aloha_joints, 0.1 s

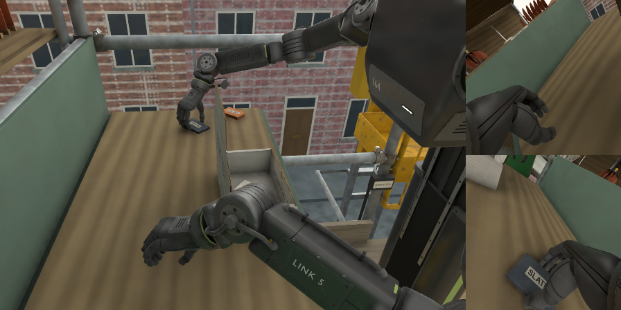R joints 27 59 -32 64 103 -58 -65, 507 -445 30, -1 6 -100, 73 68 3, 48, tips 13 0 104, 18 61 105, 3 61 105, -11 59 102, -23 57 92. L joints 26 41 -39 110 29 -56 25, 539 150 98, 19 -8 -98, -90 38 -21, 26, tips 13 -20 104, 18 -59 105, 3 -59 105, -10 -59 102, -23 -61 91. Torso joints 761. Base. Camera 478 535 559, -9 -83 -56, -100 10 1
[0.450, 0.711, -0.685, 1.922, 0.511, -0.976, 0.434, 0.33, 0.013, -0.020, 0.104, 0.018, -0.059, 0.105, 0.003, -0.059, 0.105, -0.010, -0.059, 0.102, -0.023, -0.061, 0.091, 0.472, 1.028, -0.557, 1.110, 1.793, -1.019, -1.134, 0.60, 0.013, 0.000, 0.104, 0.018, 0.061, 0.105, 0.003, 0.061, 0.105, -0.011, 0.059, 0.102, -0.023, 0.057, 0.092, 0.761, 0.000, 0.000, 0.000]

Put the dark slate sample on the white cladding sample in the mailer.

[0.451, 0.712, -0.684, 1.924, 0.512, -0.977, 0.434, 0.32, 0.013, -0.020, 0.104, 0.018, -0.059, 0.105, 0.003, -0.058, 0.105, -0.010, -0.059, 0.102, -0.023, -0.060, 0.091, 0.473, 1.068, -0.564, 1.163, 1.812, -1.018, -1.098, 0.41, 0.013, 0.016, 0.104, 0.018, 0.056, 0.104, 0.003, 0.057, 0.104, -0.010, 0.057, 0.101, -0.023, 0.058, 0.092, 0.760, 0.000, 0.000, 0.000]
